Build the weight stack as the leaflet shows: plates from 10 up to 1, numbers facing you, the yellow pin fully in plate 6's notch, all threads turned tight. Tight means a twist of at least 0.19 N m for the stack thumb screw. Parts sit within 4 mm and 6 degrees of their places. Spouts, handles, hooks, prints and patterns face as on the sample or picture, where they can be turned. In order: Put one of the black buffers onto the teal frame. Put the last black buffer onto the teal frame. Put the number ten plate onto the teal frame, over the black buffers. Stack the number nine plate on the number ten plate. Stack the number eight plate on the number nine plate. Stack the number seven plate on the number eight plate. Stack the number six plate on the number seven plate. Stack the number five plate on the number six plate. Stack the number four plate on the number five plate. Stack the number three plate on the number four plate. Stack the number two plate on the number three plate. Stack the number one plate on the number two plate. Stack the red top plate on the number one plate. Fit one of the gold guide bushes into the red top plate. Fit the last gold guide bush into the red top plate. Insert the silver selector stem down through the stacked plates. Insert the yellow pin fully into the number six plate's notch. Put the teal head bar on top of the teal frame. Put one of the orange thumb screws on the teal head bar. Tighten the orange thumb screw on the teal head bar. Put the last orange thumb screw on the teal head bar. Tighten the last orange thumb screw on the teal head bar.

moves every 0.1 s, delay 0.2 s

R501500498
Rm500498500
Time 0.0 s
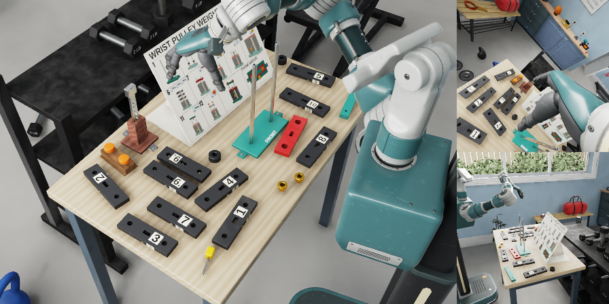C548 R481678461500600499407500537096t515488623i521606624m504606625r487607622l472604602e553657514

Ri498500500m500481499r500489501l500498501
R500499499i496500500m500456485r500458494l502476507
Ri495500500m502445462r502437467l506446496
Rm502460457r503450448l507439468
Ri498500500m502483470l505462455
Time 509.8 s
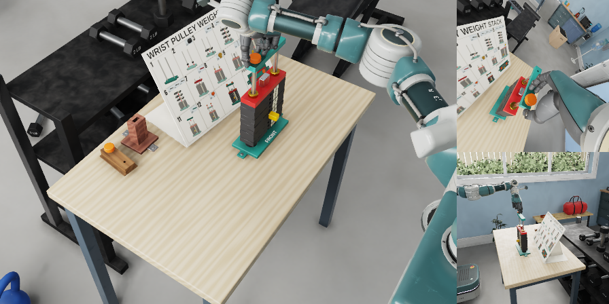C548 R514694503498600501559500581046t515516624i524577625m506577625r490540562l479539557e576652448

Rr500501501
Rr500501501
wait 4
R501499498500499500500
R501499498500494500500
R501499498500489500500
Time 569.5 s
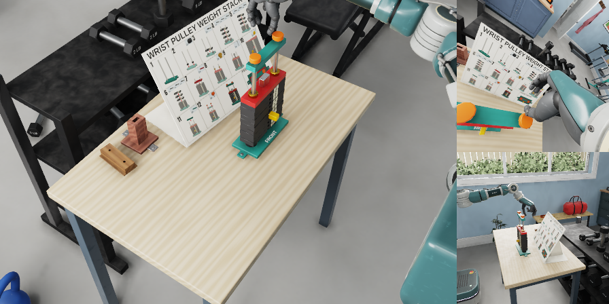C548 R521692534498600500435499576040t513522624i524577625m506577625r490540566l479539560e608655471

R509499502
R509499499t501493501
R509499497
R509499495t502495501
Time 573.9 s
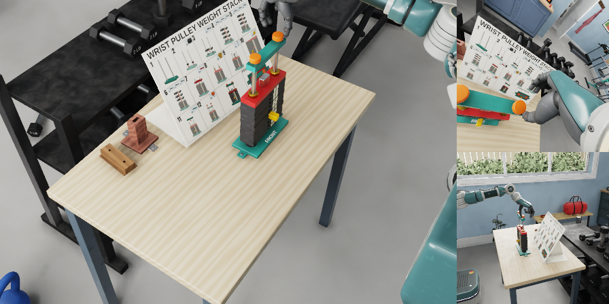C548 R529693533498600500435499576051t514512624i524577625m506577625r490540566l479539560e616655470

Rt503504500
Rt503504500
hold
R499499496t503504500
R499499493t503505500
R497499491
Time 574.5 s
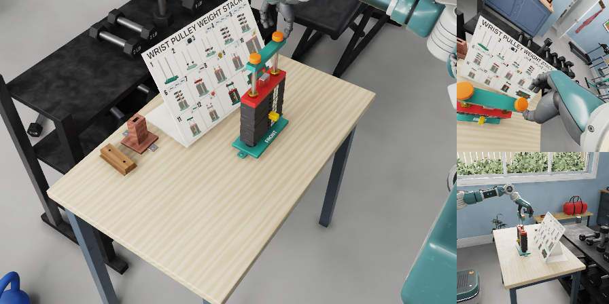C548 R529693532498600500435499576048t514514624i524577625m506577625r490540566l479539560e617655470

R495498490
R494499491
R492499493t505505499
R491499495t505506499
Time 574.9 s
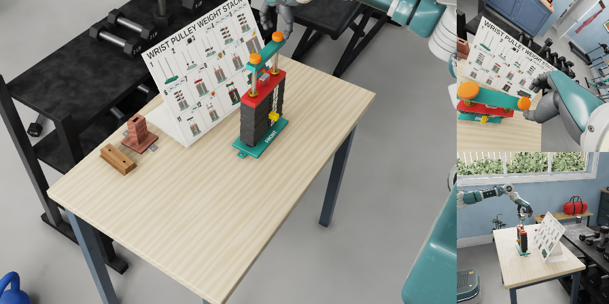C548 R528693529498600500435499576048t513514625i524577625m506577625r490540566l479539560e617655470

R490499497t504508499
R491498499
R492498501t500509499
R495498502t498507500e492497501
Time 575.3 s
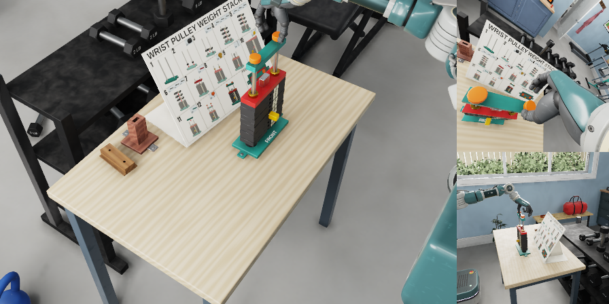C548 R524693527498600500434499576048t519514624i524577625m506577625r490540566l479539560e614655471

R498499501t496505500
R500499500t496502500
Rt495501500
Rt495500500
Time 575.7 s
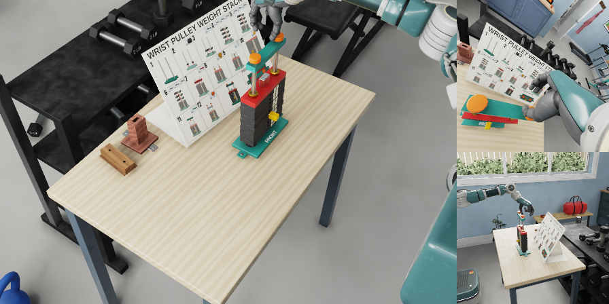C548 R522693528498600500435499576042t519521624i524577625m506577625r490540566l479539560e612655471

Rt494499500
R501500501t494498500
R499500503t493498500
R498500505t492498499
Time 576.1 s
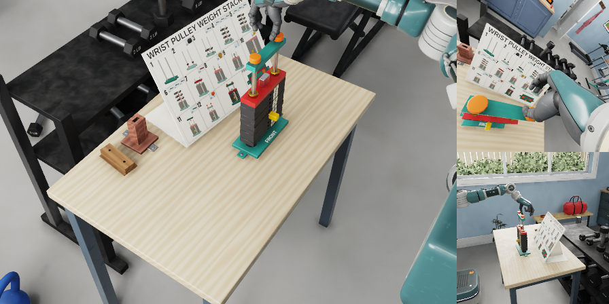C548 R521693528498600500435499576043t518519624i524577625m506577625r490540566l479539560e612655471

R498500507t492499499
R500500508
R503500509t491500499
R506500510
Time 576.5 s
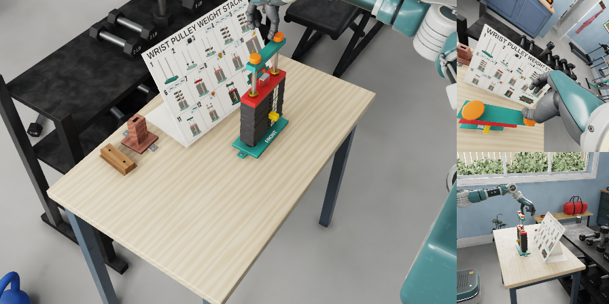C548 R519693531498600500435499576045t518518624i524577625m506577625r490540566l479539560e609655471

R507499508t490497500
R509500506
R509500503t496494501
R509500501t499494501
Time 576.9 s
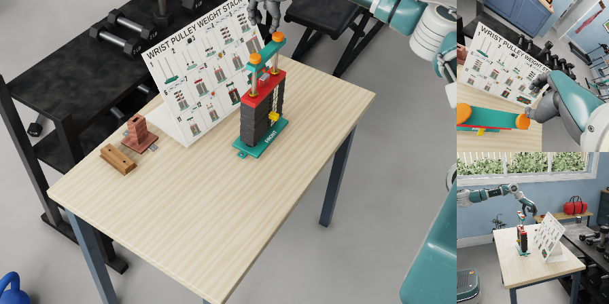C548 R522693535498600500435499576042t510520624i524577625m506577625r490540566l479539560e608655471

R508499499t502496500
R507499498t505499500
Rt506501500
R501499498
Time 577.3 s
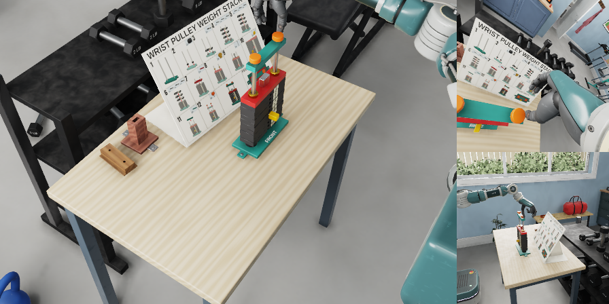C548 R525693536498600500435499576048t510515624i524577625m506577625r490540566l479539560e611655471

Rt504501500
Rt504501500
R501499497t504501500
R504499495t505501500
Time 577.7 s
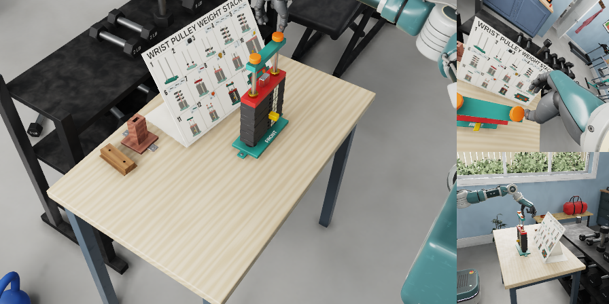C548 R526693536498600500435499576047t513516624i524577625m506577625r490540566l479539560e611655471

R506499493
R507499492t505499501
R506499490
R504499489t505495501
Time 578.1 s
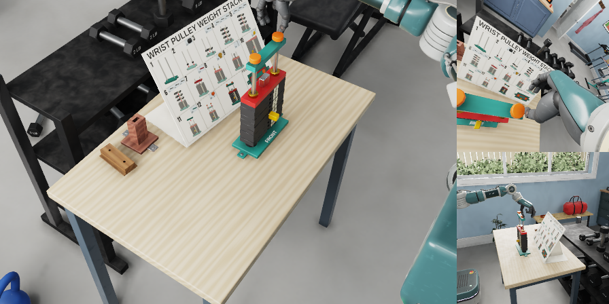C548 R528693535498600500435499576041t514521624i524577625m506577625r490540566l479539560e614655471

R502499488t505493501
R500499488t505492501
R497499488t506491501
R495499488t507492500
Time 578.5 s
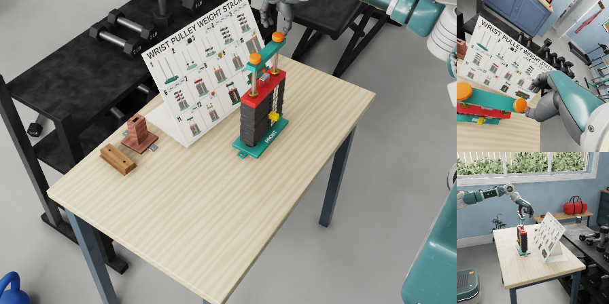C548 R529693532498600500435499576043t513520624i524577625m506577625r490540566l479539560e617655470

R495499491
Rt502501500
Rt500503500
Rt497504500
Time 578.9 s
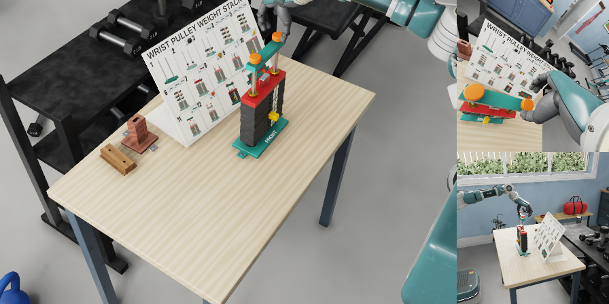C548 R527693528498600500434499576051t519511625i524577625m506577625r490540566l479539560e617655470

R501499499t497505500
Rt496505500
Rt496506499
R505499500t496506499
R510499499t496507499
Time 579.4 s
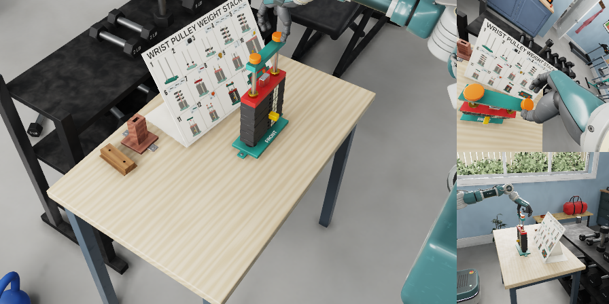C548 R527693528498600500435499576050t517513625i524577625m506577625r490540566l479539560e617655470

R509500493t496507499
R502502486t499503500
R498501487t501499500
R499500493t502497501
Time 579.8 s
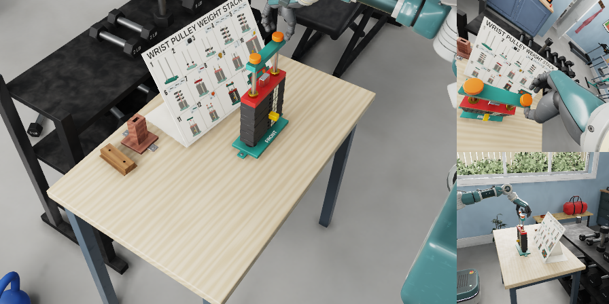C548 R530694527498600500435499576043t513519624i524577625m506577625r490540566l479539560e621656470

hold
hold
Rt500503500i500499500m500498500
R500499498t500508500i500493501m500492500
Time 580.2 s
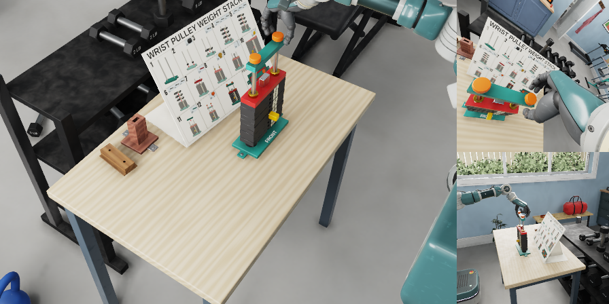C548 R530694525498600500435499576046t515517625i524577625m506577625r490540566l479539560e621656470

Rt500513500i500489501m500488500
Rt500511500i500488500m500488500
Rt500505499i499497499m500497499
Rt501517494i499492497m500492496r500500498l500500498
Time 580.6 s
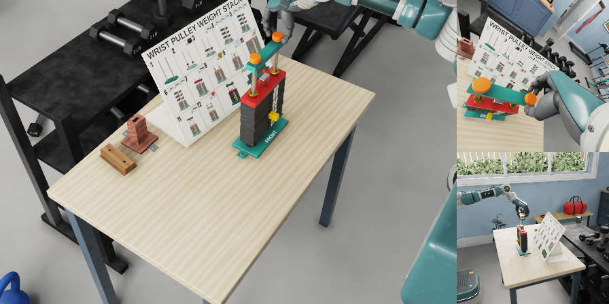C548 R529694525498600500435499576025t515527625i524567626m506567626r490540566l479539560e621656470

Rt503531487i498486495m499485493r500500497l500500497
Rt503529489m499486494l501500497
Rt503529489i498486496m499485494r500500497l501501497
Rr500500497
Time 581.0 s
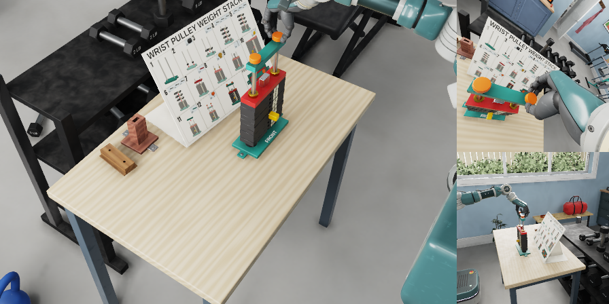C548 R530694525498600500435499576021t515530624i524565625m506566625r490540563l479539557e621656470

Rt503528489i498487496r500500497l500500498
Rt503526490i498488496m500487495r500500497l500500498
Rt503525491i498489497l500500498
Rt502524492i498490497m500488496r500501497l500501498
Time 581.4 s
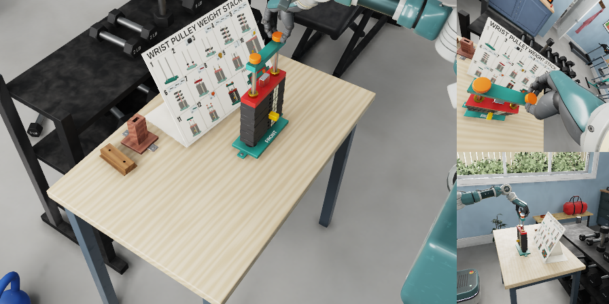C548 R529694525498600500435499576021t515530624i524565625m506566625r491540560l479540554e621656470

Rt502523492l500501498
Rt502522492i499490497m500489496
Rt502521493r499501499l500501499
Rt502520493i499491497
R500499498500503500500i498492498m500490496r499501499
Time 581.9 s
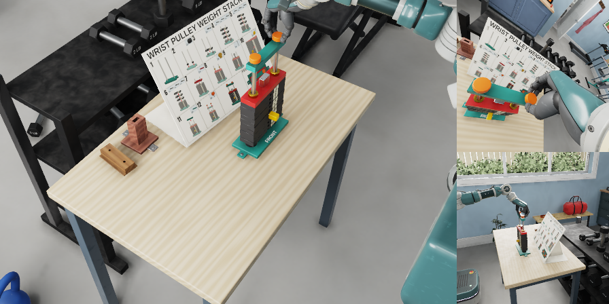C548 R530694525498600500435499576021t515530624i524565625m506566625r490541557l479541552e621656470

R500499498500506500500t501519494r500502499
R500499498500511500500e496496501
R500499499500515500500t502521493i499491497m499489496
R500499499500517499500t504524492i499490497m499487495
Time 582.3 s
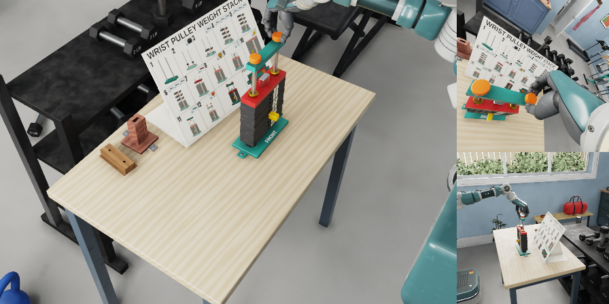C548 R529694525498600500441499581022t514529624i523565625m507567625r490543556l478541551e620655470

R501499499500518499500t506527490i499489497m499486494
R501499499500518500500t507528489m499485494
R501499499500518500500
R500499499500518500500t507527490
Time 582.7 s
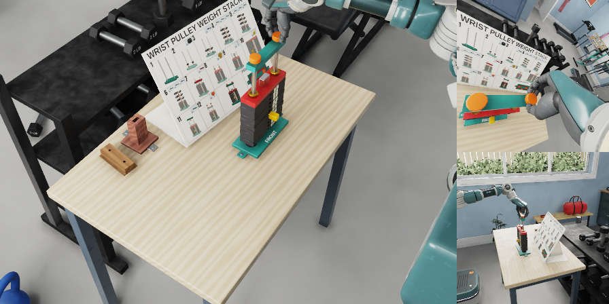C548 R529694525498600500466499594021t512530624i525564625m506567625r490543556l478541551e617654470

R500499499500518499500t507526490m500486494
R500499499500518499500t508525491i497491497
R500499499500518500500t509523492i497492497m500487495
R500499499500518500500t510522492i497493497m499488495
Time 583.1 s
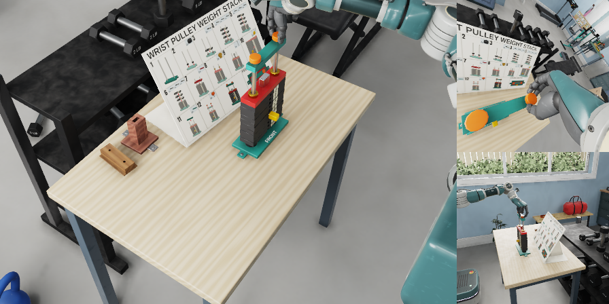C548 R529694525498600500488500599020t511530624i525563625m506566625r490543556l478541551e612654471

R501499499500518500500t511521493i498493498
R500499499500517500500t511522493
R500499499500516499500t512525491i498491497m500488495
R500499499500513499500i498490497
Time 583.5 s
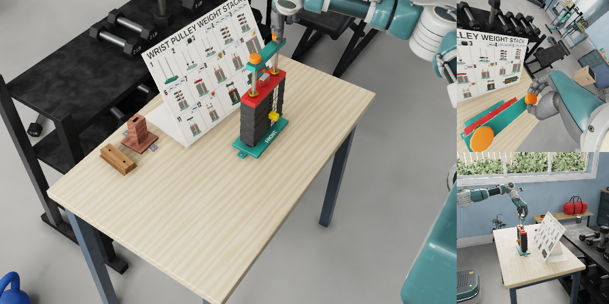C548 R529694525498600500513500599021t510529624i524564625m505566625r490543556l478541551e606654470

R499499499500509500500
Rt513525491
R500499499
hold
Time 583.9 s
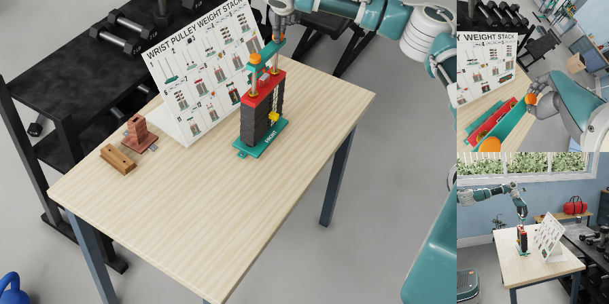C548 R529694526498600500526500597020t511529624i525563625m506566625r490543556l478541551e602654470

hold
R500499499500503500500
R500499499500507500500t514525491i497491497
R500499499500512500500
R500499499500516500500
R500499499500517500500
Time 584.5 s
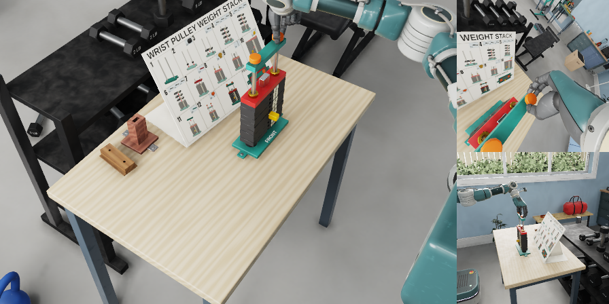C548 R529694526498600500534500594021t512529624i524563625m506566625r490543556l478541551e599654470

R500499498500517500500t514526490
R500499499500517500500
R501499498500516499500
R502499497500512499500t499522491i498489496m499484493
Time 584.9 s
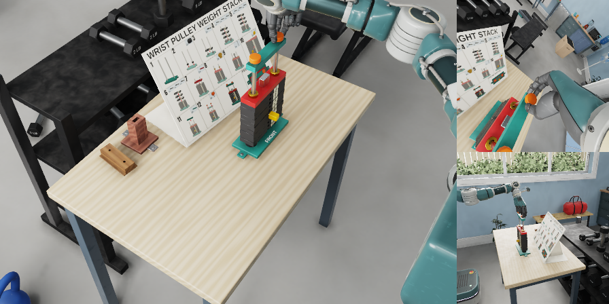C548 R529694526498600501553501585019t520531624i524563625m506566625r490543556l478541551e591654468

R502499495500508500500t491515494i499491497m500487495
R502498494i499492497m500487495
Rt489503500i499494498m500489497e496493498
Rt489499502i499495499m500491497
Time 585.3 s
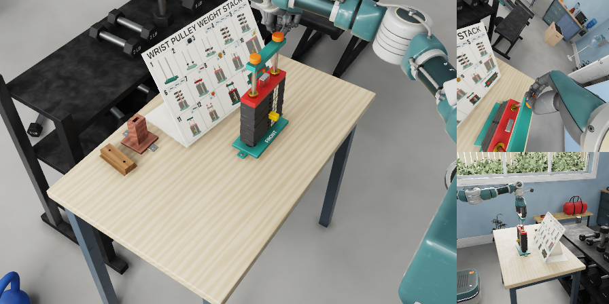C548 R529694527498600501566500575000t529551616i523558623m506562623r490543556l478541551e588654468

Rt488495504i500496500m500492498e496495499
Rt488491504i500498500m500494498
Rt488488505i500499500m499496499
Rt491487506i500501500
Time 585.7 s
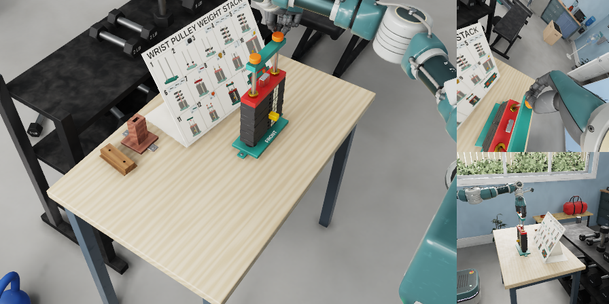C548 R529694527498600502566500575000t529551617i523559624m507562625r490543556l478541551e588653468

Rt491483507i500504501m500500499r500499502l500500501
Rt490475507i501510501m500507500r500499504l500499503
Rt489469507i501513501m500512500r500497507l500499505
Rt488466507i501511500m500511501r500498507l500499504
Rt486463507i500506500r500499505
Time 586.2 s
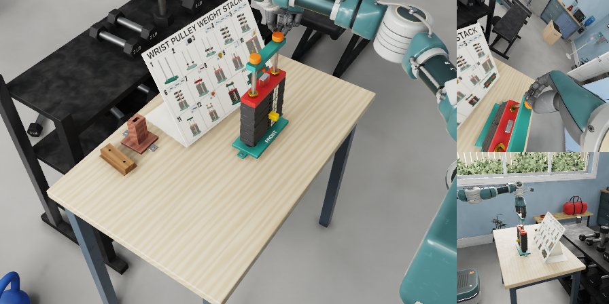C548 R530693528498600502567500574002t530549618i523566625m506566625r490542559l478541553e588653468

Rt484466504l500500502
Rt491491500r500500502
Rt498505500l500500502
Rt501509500l501499502
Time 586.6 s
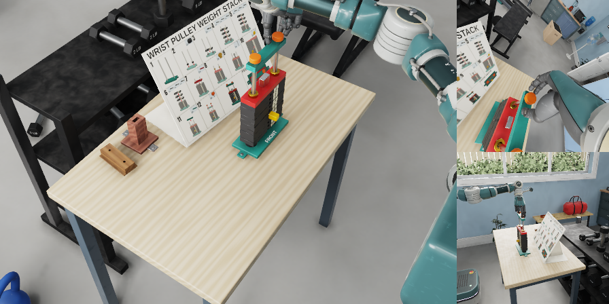C548 R529694525499600501566500575049t515510625i524574625m506574625r490540565l478540557e587654467

Rt502507500
hold
hold
hold
